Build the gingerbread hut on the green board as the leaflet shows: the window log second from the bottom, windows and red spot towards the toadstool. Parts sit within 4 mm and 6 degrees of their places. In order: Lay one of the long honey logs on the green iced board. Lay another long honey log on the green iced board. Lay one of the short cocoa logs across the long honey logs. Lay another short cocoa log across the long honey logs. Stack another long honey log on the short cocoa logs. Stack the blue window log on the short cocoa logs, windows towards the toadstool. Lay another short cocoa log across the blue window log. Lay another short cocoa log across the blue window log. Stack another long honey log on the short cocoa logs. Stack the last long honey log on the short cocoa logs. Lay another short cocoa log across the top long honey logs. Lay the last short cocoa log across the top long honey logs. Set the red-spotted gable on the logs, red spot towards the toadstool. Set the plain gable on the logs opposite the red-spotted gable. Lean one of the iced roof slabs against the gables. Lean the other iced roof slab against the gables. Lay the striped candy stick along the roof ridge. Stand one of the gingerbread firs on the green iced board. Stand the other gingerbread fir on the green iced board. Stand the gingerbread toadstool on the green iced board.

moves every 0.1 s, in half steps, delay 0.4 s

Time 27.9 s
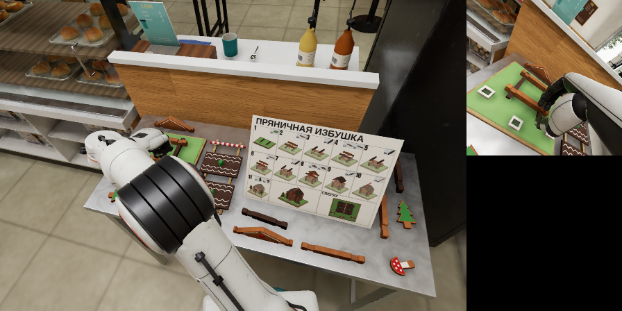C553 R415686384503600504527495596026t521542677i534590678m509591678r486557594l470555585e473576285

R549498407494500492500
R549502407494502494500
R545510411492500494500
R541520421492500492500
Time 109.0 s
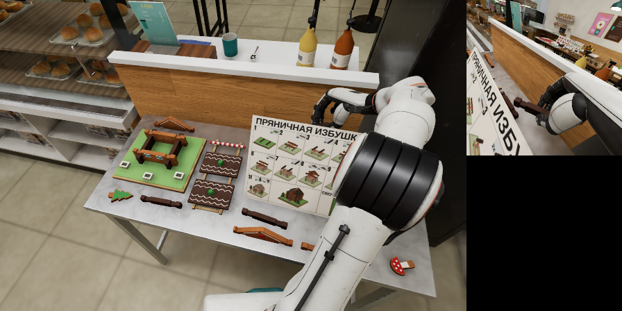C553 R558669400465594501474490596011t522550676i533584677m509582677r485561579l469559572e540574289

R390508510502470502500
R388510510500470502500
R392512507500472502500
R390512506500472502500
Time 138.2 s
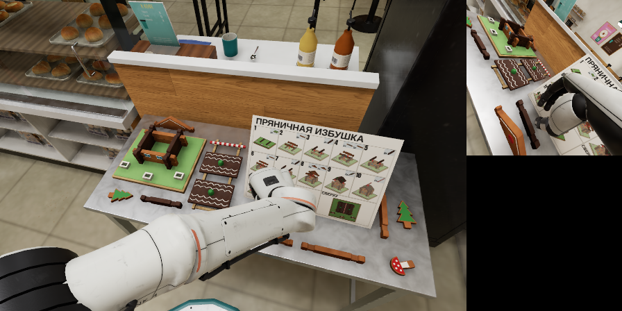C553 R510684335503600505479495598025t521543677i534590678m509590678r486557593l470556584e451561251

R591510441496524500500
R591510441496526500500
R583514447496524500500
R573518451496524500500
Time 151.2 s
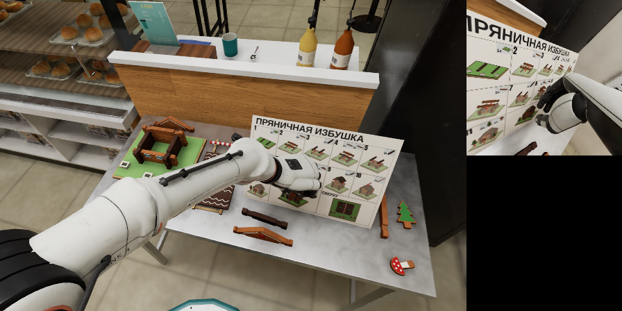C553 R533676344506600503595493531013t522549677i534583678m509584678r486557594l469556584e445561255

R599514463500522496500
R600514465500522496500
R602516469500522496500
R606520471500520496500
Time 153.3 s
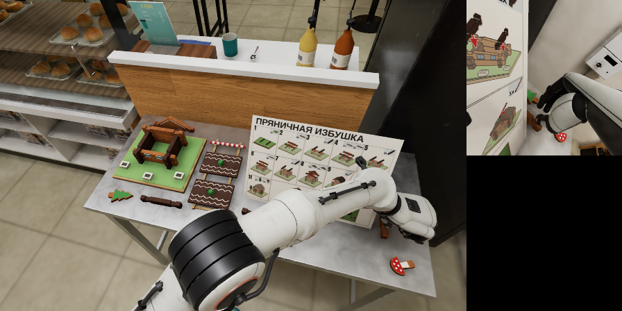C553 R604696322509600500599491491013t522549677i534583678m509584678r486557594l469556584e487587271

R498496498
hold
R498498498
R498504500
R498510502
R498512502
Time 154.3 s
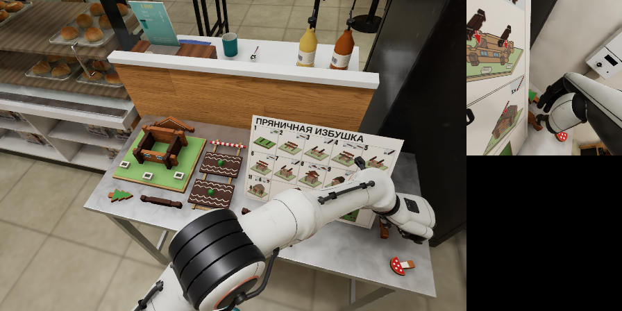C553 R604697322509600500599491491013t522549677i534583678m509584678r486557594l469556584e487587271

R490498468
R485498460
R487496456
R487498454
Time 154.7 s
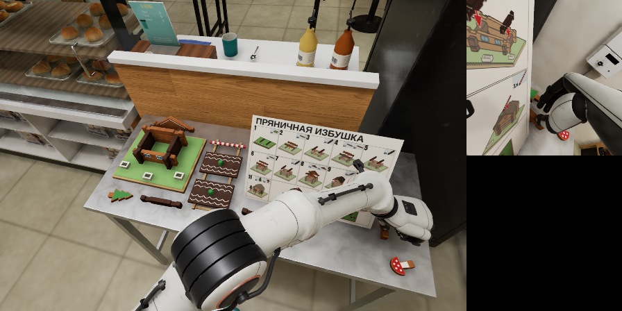C553 R603700321509600500599491491013t522549677i534583678m509584678r486557594l469556584e487588271

R485498458
R485498460
R490498464
R492498474
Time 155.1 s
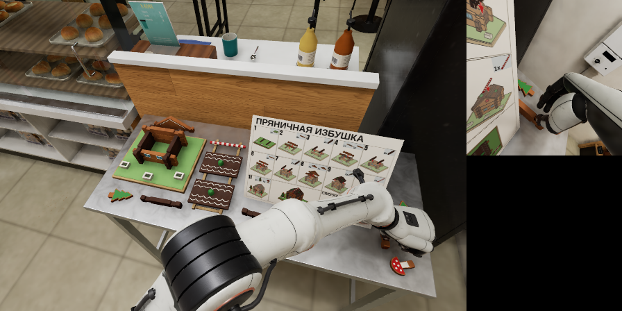C553 R601699313509600501599491491013t522549677i534583678m509584678r486557594l469556584e485584267

R494498482
R496496492
R498492498
R498486502
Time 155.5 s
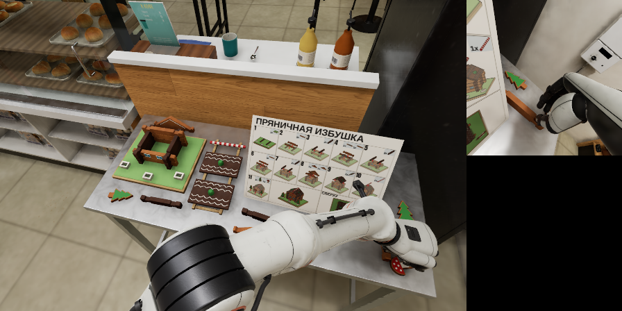C553 R599699305509600501599491491013t522549677i534583678m509584678r486557594l469556584e483580263

R498484502
R498488500
hold
R498498500
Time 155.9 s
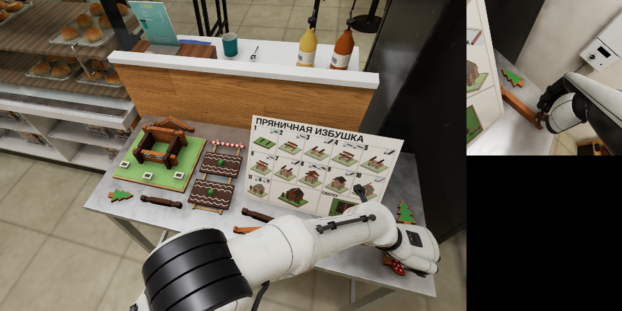C553 R598699303509600501599491491013t522549677i534583678m509584678r486557594l469556584e483579262

hold
R498498502t500497500i500503501m500502500
R498498516500504504500t500493500i500507501m500506500
R498498530500510506500
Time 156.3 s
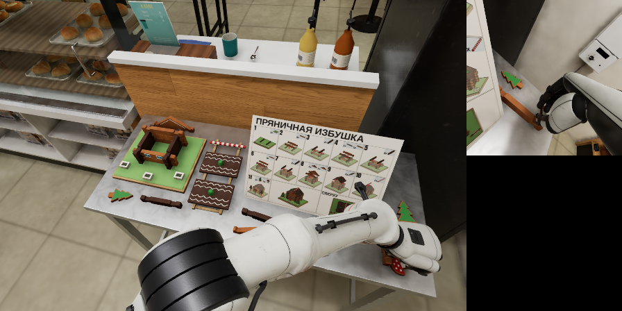C553 R598697303509600501599491491013t522549677i534583678m509584678r486557594l469556584e482579262

R498498536500512506500i500504500
R497498538500512508500
R497496538502512508500
R498496534502512506500
R498498522
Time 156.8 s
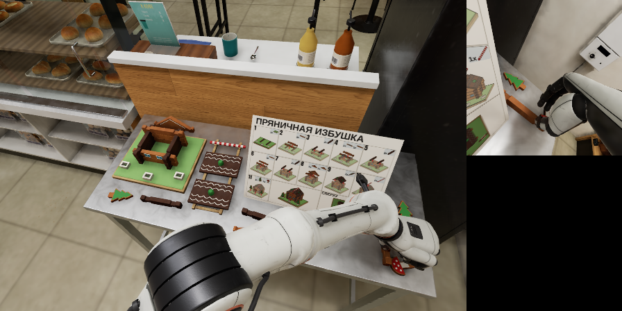C553 R598697307506600500599494486025t521543677i534589678m509590678r486557594l469556584e483580264

R498500506500502502500
R498498498
hold
hold
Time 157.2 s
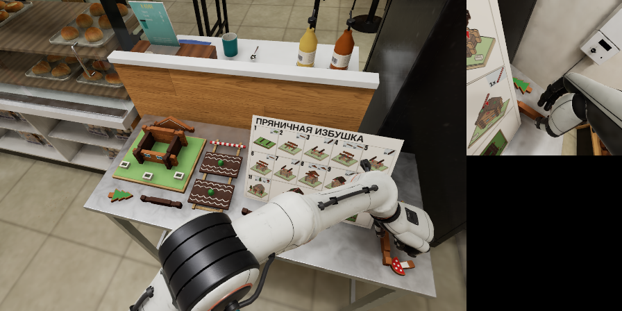C553 R598697315501600501597499478026t521543677i534590678m509590678r486557594l469556584e485584269

R498504500
R498510500
R498520500500498500500
R498526498t500504500i500496500m500497500
R498526498t500506500i500494500m500495500
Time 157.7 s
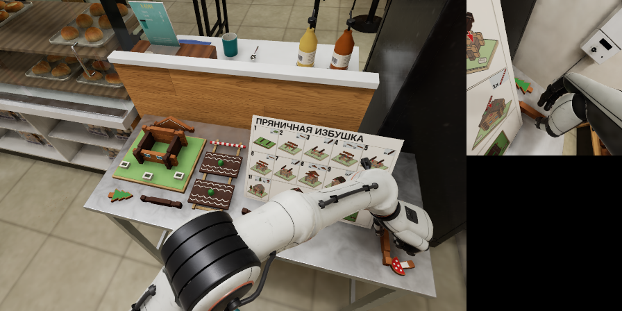C553 R598697315500600501597500477026t521543677i534590678m509590678r486557594l469556584e485585269

R498516500t500506500i500494500m500495500
Rt500502499i500498499m500499499
R498500498t500506498i499496499m500497499r500501498l501500499
R498498498t501511497i499494498m500495498r500500496l501501496
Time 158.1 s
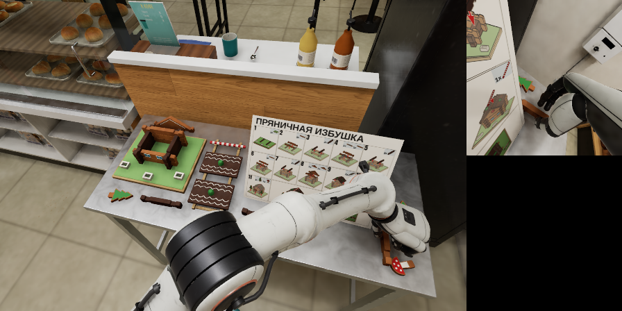C553 R598701315500600501598500478025t521543677i534589678m509589678r486557594l469556584e487586270

Rt501514496i499493498m500494498r500500496
R498494500r500500496l501501496
R498478498t501511497r500500496l501501497
R494456494r500501496l501501497
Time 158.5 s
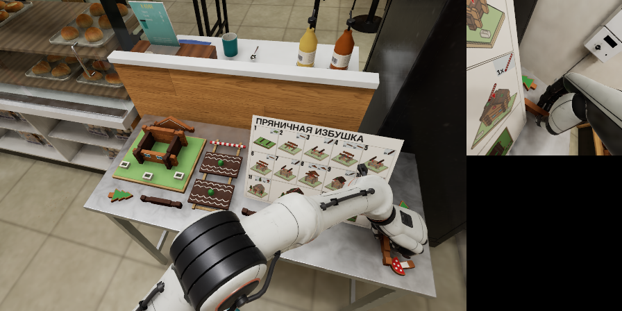C553 R598704315500600501598500478014t522549676i534584678m509585677r486557593l470556584e487587271

R484438474r500501496l500501497
R469436454r500501496l500501497
R457440435
R445446423r499501496l500501497
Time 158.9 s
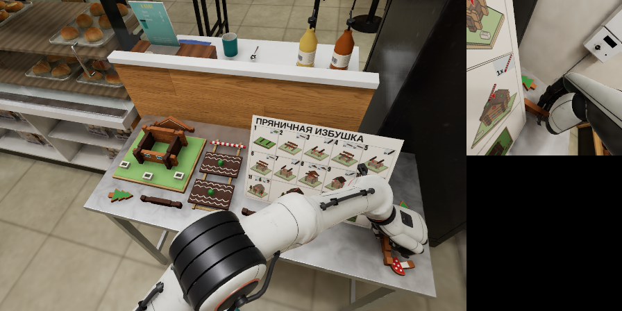C553 R598702315500600501598500478011t522551676i534583678m509584677r486557588l470557579e487587270

R435456423
R425462433
R409468461498498502500r500502499l500500499
R400474493498494502500
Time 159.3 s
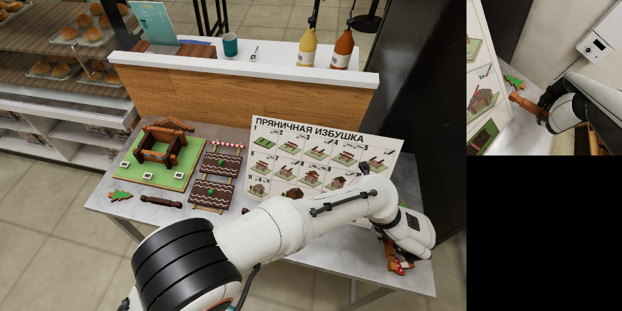C553 R592689307501600501598499478011t522551676i534583678m509584677r486558583l470558575e478576263

R394480517498488504500
R394484531498482504500r499502499
R399488541498478504500
R399490547500476504500
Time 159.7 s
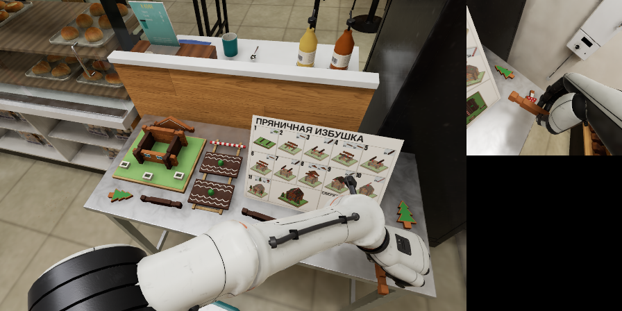C553 R576680293502600502598499479011t522551676i534583678m509584677r486559580l469559573e462565253

R401492551500476504500
R403494555500476504500
R403496559500474504500
R405496561500474504500
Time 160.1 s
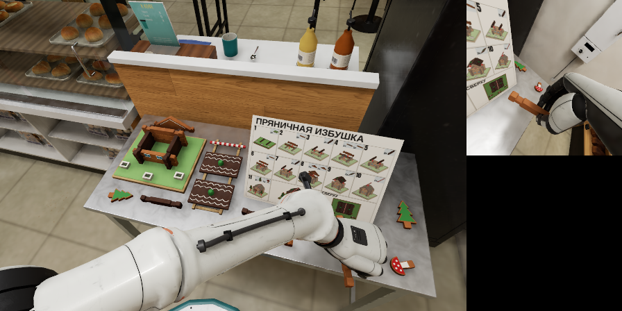C553 R554677299502600501600499491011t522551676i534583678m509584677r485561579l469559572e446560246

R405496561502474504500
R407496563502476504500
R407498565500476504500
R407498567500474502500
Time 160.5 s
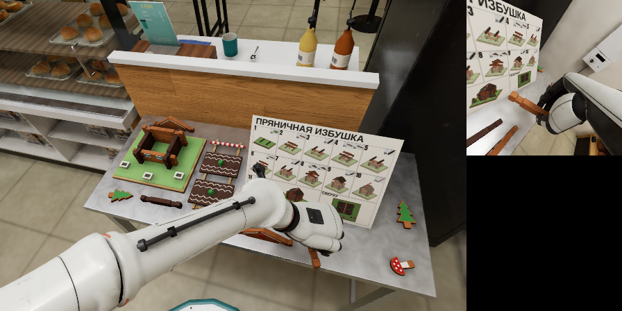C553 R533675310501600501600499508011t522551676i534583678m509584677r485561579l469559572e436558241

R409498565502474504500
R407498567502474504500
R409498567502474504500
R409498565502474504500
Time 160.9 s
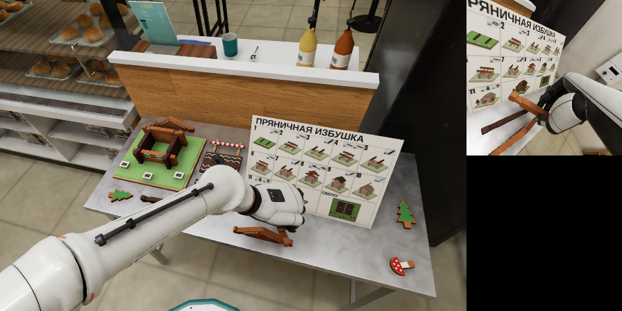C553 R513674324501600500597499526011t522551676i534583678m509584677r485561579l469559572e431558237

R409498565500476504500
R411498565500476504500
R409498567502474504500
R409498565502474504500
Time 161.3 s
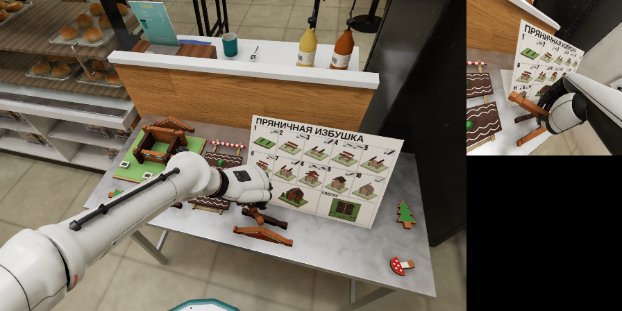C553 R494674338501600501590499544011t522551676i534583678m509584677r485561579l469559572e431558236

R411498565502474504500
R411498565502476502500
R409498565502476502500
R409498565500474504500
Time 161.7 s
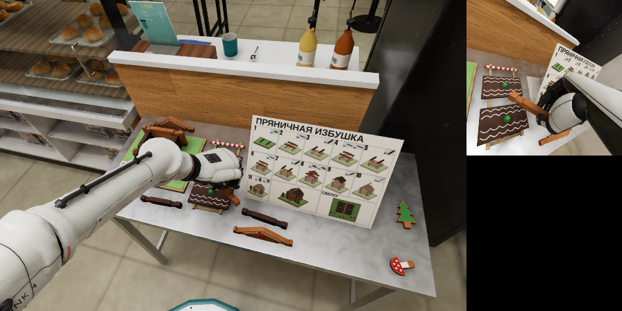C553 R474673352501600500581499559011t522551676i534583678m509584677r485561579l469559572e432558240

R411498563500474504500
R409496565502474502500
R411496563502476502500
R411498563502476504500
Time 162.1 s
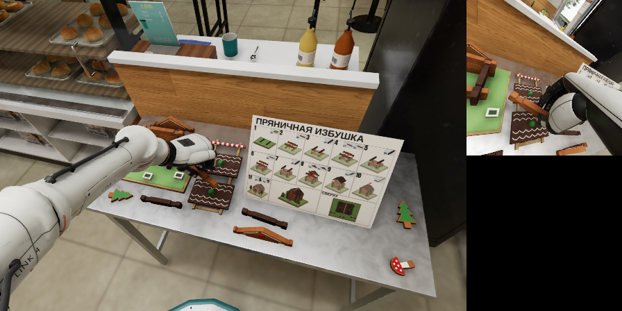C553 R455673366501600501569499573011t522551676i534583678m509584677r485561579l469559572e431559247

R411500563502476504500
R411500563502474502500
R421504557504476502500
R435512547504476504500
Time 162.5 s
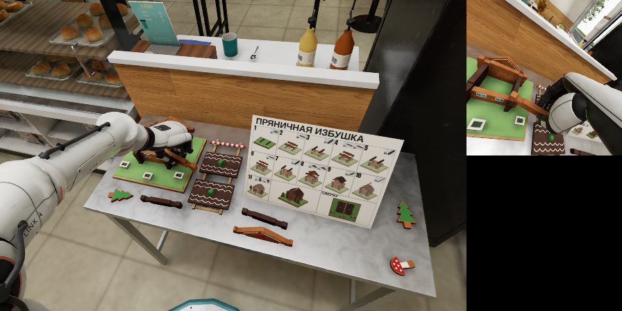C553 R435672380500600500554500584011t522551676i534583678m509584677r485561579l469559572e429560257

R454520533502482504500
R470524520502486502500
R486522508
R494520502
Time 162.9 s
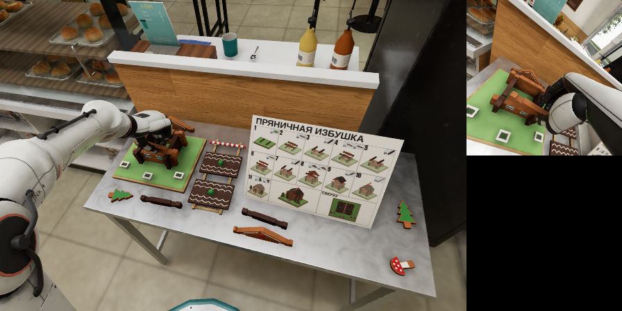C553 R417673393500600500538500592011t522551676i534583678m509584677r485561579l469559572e425564268

R500512500
R502504498502500502500
R502498498
hold
